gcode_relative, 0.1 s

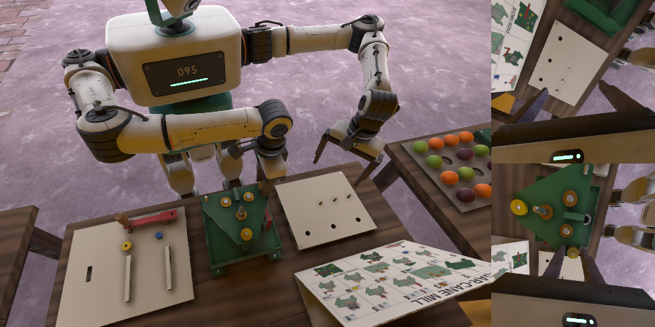R 405 124 204, 0 0 -100, -99 10 0, 40. L 426 371 189, 0 0 -100, -85 -53 0, 128. Base. Camera 688 -46 760, -54 22 -81, 35 94 2

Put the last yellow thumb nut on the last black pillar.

T1 G91 G1 X-0.3 Y-0.4 Z7.0 A0.0 B0.0 C-0.5 S39.7
